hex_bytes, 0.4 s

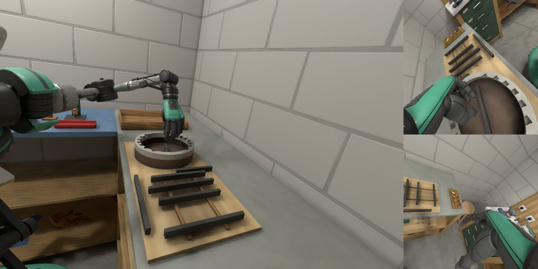R -275 46 216, 0 100 0, 95 0 -30, 96, tips 15 -12 123, 21 106 124, 4 106 125, -13 107 122, -28 104 102. L -101 274 730, -8 98 18, -45 -20 87, 19, tips 15 -30 124, 21 -64 125, 4 -64 125, -12 -64 121, -27 -65 109. Camera 1239, 5 33 94, 99 -15 0

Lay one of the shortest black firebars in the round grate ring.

8008008008008008000008008008008008008008008008008008008008008008007DD7F584483482A4A2C9B8008008008008008008008008008008008008007F4801
